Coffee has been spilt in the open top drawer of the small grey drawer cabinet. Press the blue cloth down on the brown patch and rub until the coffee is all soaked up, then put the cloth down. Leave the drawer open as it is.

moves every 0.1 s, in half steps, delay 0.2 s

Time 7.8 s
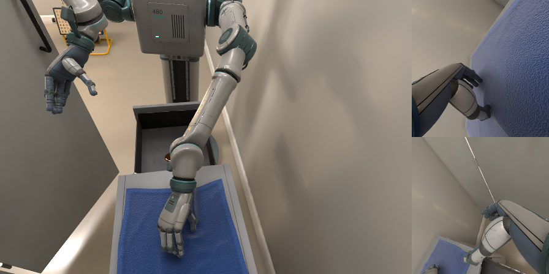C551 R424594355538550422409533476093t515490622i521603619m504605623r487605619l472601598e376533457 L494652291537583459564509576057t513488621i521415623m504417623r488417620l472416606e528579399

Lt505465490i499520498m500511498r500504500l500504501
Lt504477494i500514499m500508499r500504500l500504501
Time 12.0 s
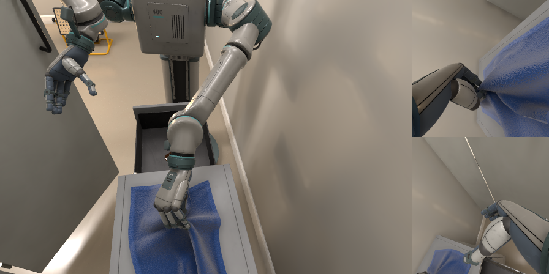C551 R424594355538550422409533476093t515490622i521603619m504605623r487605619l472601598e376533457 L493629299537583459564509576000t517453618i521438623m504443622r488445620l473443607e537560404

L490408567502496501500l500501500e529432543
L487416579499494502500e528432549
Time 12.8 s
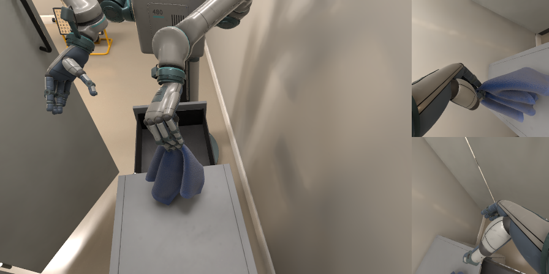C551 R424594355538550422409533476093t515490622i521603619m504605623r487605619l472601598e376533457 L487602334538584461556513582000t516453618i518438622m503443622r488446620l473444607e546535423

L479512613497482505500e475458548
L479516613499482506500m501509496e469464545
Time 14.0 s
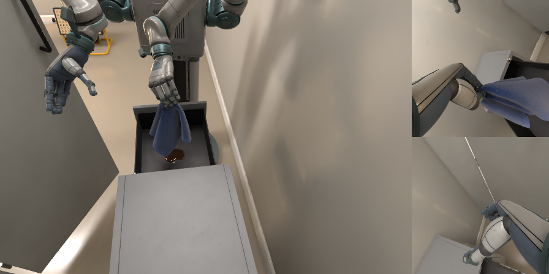C551 R424594355538550422409533476093t515490622i521603619m504605623r487605619l472601598e376533457 L479618383537588470526521594000t515453618i518438622m503443622r488446620l473444607e531523435

hold
hold
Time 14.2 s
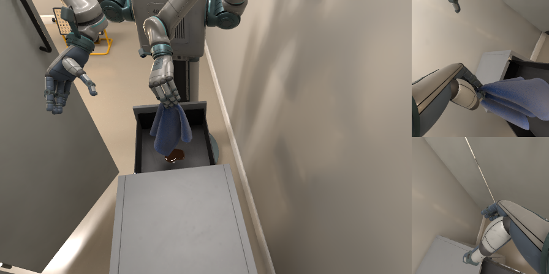C551 R424594355538550422409533476093t515490622i521603619m504605623r487605619l472601598e376533457 L479618382537588470526521594000t515453618i518438622m503443622r488446620l473444607e531523435

hold
hold
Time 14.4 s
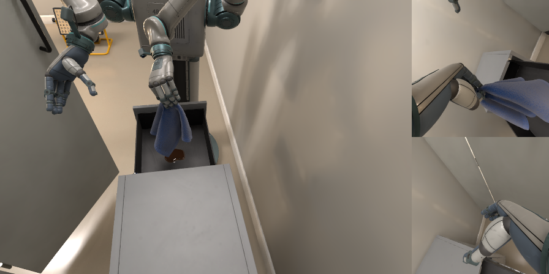C551 R424594355538550422409533476093t515490622i521603619m504605623r487605619l472601598e376533457 L479618382537588470526521594000t515453618i518438622m503443622r488446620l473444607e531523435

hold
hold
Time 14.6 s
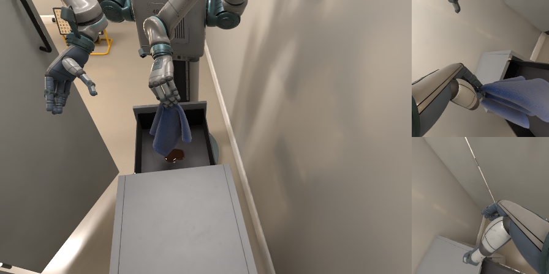C551 R424594355538550422409533476093t515490622i521603619m504605623r487605619l472601598e376533457 L479618382537588470526521594000t515453618i518438622m503443622r488446620l473444607e531523435

hold
hold
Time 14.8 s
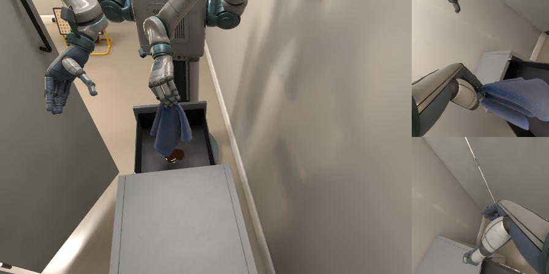C551 R424594355538550422409533476093t515490622i521603619m504605623r487605619l472601598e376533457 L479618382537588470526521594000t515453618i518438622m503443622r488446620l473444607e531523435

hold
hold
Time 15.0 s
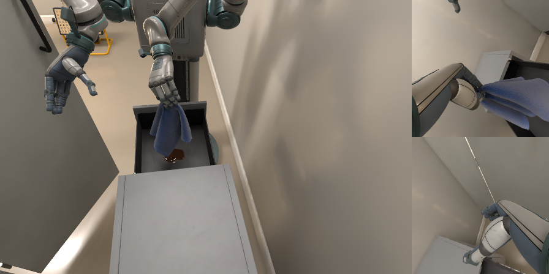C551 R424594355538550422409533476093t515490622i521603619m504605623r487605619l472601598e376533457 L479618382537588470526521594000t515453618i518438622m503443622r488446620l473444607e531523435

hold
hold
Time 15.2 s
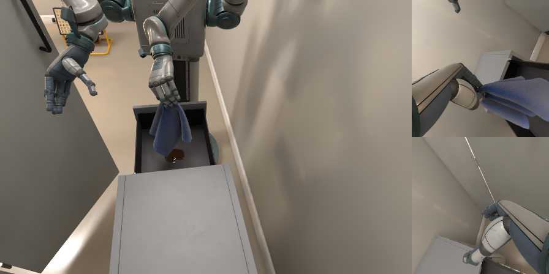C551 R424594355538550422409533476093t515490622i521603619m504605623r487605619l472601598e376533457 L479618382537588470526521594000t515453618i518438622m503443622r488446620l473444607e531523435

hold
hold
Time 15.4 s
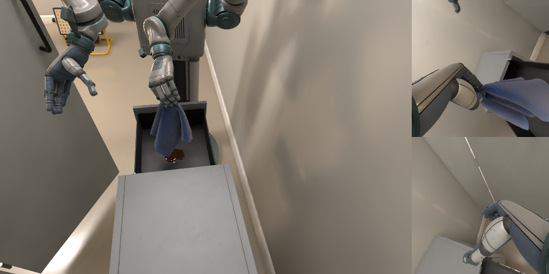C551 R424594355538550422409533476093t515490622i521603619m504605623r487605619l472601598e376533457 L479618382537588470526521594000t515453618i518438622m503443622r488446620l473444607e531523435

hold
hold
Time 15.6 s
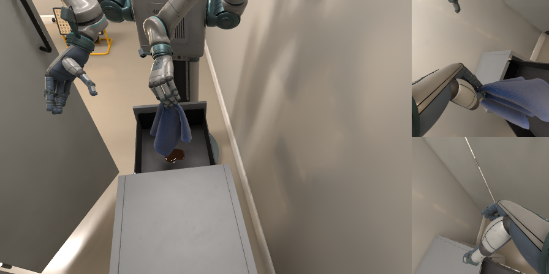C551 R424594355538550422409533476093t515490622i521603619m504605623r487605619l472601598e376533457 L479618382537588470526521594000t515453618i518438622m503443622r488446620l473444607e531523435

hold
hold
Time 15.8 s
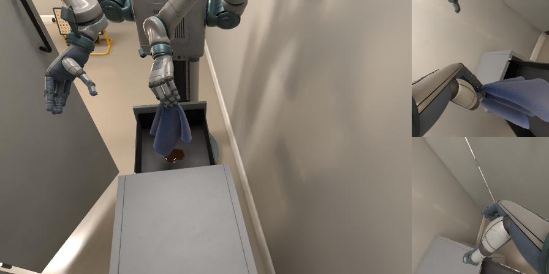C551 R424594355538550422409533476093t515490622i521603619m504605623r487605619l472601598e376533457 L479618382537588470526521594000t515453618i518438622m503443622r488446620l473444607e531523435

hold
hold
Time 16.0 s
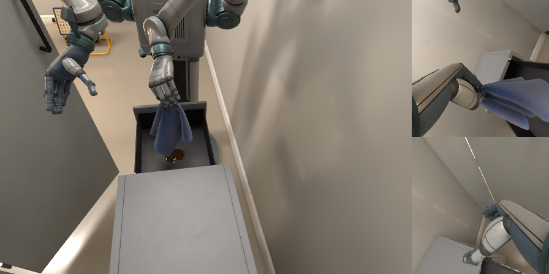C551 R424594355538550422409533476093t515490622i521603619m504605623r487605619l472601598e376533457 L479618382537588470526521594000t515453618i518438622m503443622r488446620l473444607e531523435

hold
L501530498504494509500
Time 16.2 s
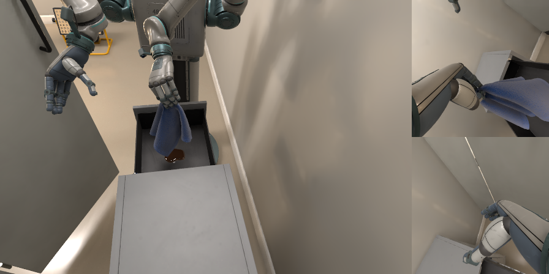C551 R424594355538550422409533476093t515490622i521603619m504605623r487605619l472601598e376533457 L479618382537588470526521594000t515453618i518438622m503443622r488446620l473444607e531523435

L502564496509486516500e486522463
L502588496510484519500e475534448
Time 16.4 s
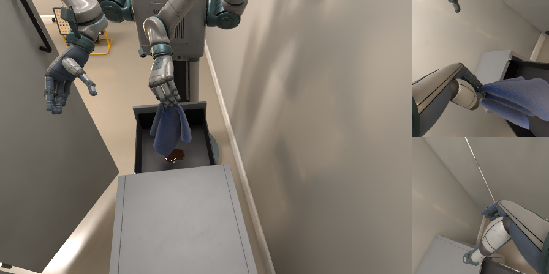C551 R424594355538550422409533476093t515490622i521603619m504605623r487605619l472601598e376533457 L479619382537588471525521594000t515453618i518438622m503443622r488446620l473444607e531523435

L504602497509484521500e470544441
L503610499511484522500e469552438
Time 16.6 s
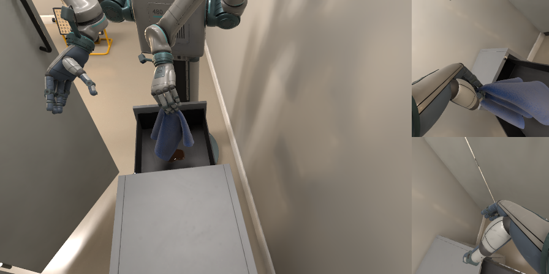C551 R424594355538550422409533476093t515490622i521603619m504605623r487605619l472601598e376533457 L479627382532592477518518597000t515453618i518438622m503443622r488446620l473444607e530525431

L504610497509486521500e474560439
L504610497509486521500e479568441
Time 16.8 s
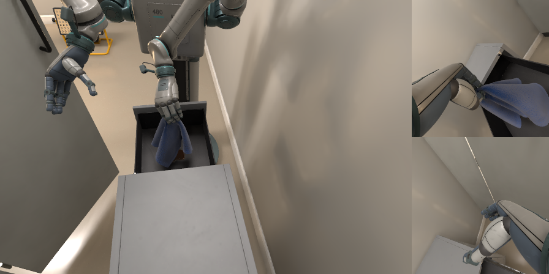C551 R424594355538550422409533476093t515490622i521603619m504605623r487605619l472601598e376533457 L479642382524596484509515599000t515453618i518438622m503443622r488446620l473444607e525533421

L503612499509484521500e485576442
L503610499509484521500
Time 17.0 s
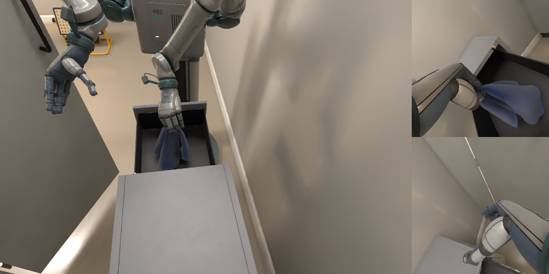C551 R424594355538550422409533476093t515490622i521603619m504605623r487605619l472601598e376533457 L479651382520597487505512599000t515453618i518438622m503443622r488446620l473444607e523536418

L504608500510486519500
L503598499507492513500
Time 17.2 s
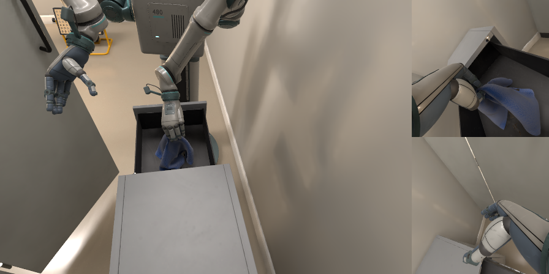C551 R424594355538550422409533476093t515490622i521603619m504605623r487605619l472601598e376533457 L479664382513599492498509600000t515453618i518438622m503443622r488446620l473444607e521544412

L501586498t505476485
L500564500
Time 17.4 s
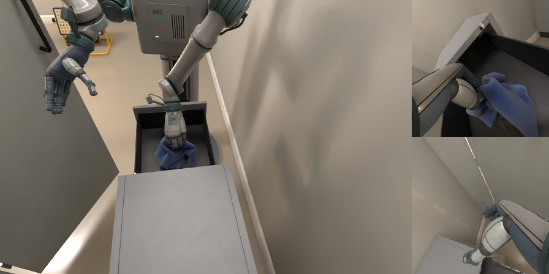C551 R424594355538550422409533476093t515490622i521603619m504605623r487605619l472601598e376533457 L479675382507600496492504600000t515453618i518438622m503443622r488446620l473444607e520553406

L504544500
L522522498e515520492
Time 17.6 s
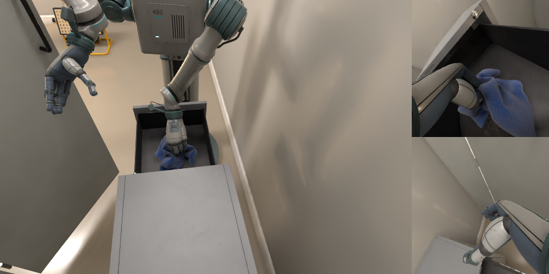C551 R424594355538550422409533476093t515490622i521603619m504605623r487605619l472601598e376533457 L479684382506600497492504600000t515453618i518438622m503443622r488446620l473444607e518561403

L541512495498498499500e543516491
L554514492e559520491
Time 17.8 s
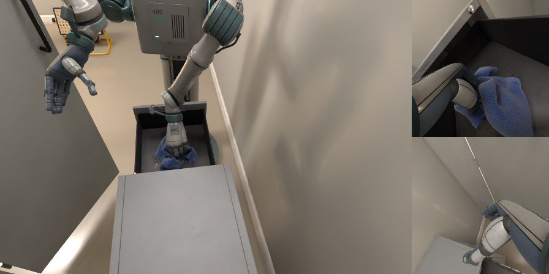C551 R423593355538550422409533476093t515490622i521603619m504605623r487605619l472601598e376533457 L479686382505600496492505600000t515453618i518438622m503443622r488446619l473444607e517565402

L548512494500500500500e565524493
L510510498e540528494
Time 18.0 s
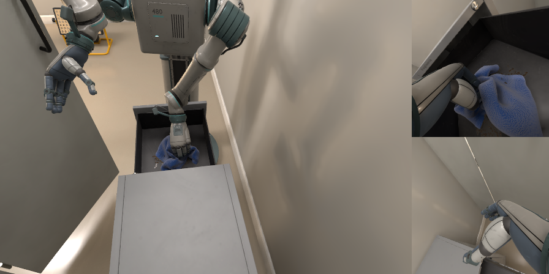C551 R423594355538550422409533476093t515490622i521603619m504605623r487605619l472601598e376533457 L483687381506600495492506599000t515453618i518438622m503443622r488446619l473444607e521566402

L463512505503500499500e492530494
L426510508e455526495
